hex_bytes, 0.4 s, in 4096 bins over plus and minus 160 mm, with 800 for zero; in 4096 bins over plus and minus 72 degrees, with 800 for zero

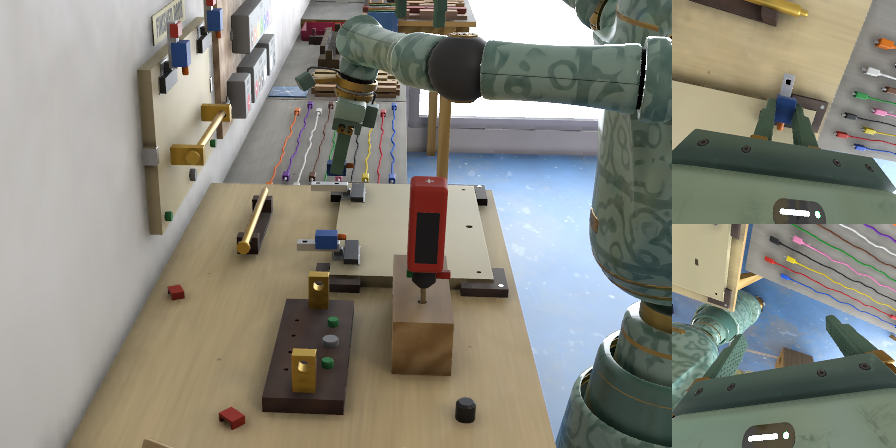R 155 312 1768, 1 100 -1, -51 1 86, 110. L 5 518 1524, -20 98 1, 5 0 100, 23. Base. Camera 593, 0 38 92, 100 0 0

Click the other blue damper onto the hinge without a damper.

8008008008008008000007C48069208027FF7F9D89800800800
